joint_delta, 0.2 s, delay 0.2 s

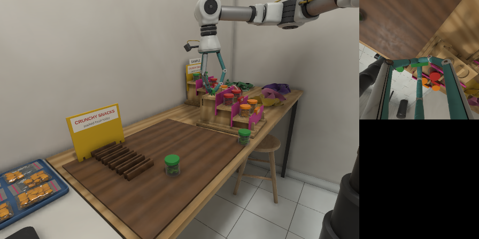R joints 83 48 -81 97 -95 96 -49, 505 -185 196, -3 -2 -100, 14 -99 2, 6, tips 0 -7 198, 6 -1 197, -12 9 199. Torso joints 412. Base. Camera 103 471 370, 62 -70 -36, -76 -64 -6

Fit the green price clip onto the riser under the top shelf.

R526585527459526542589497t500512496i486496494m517483491 B500500500
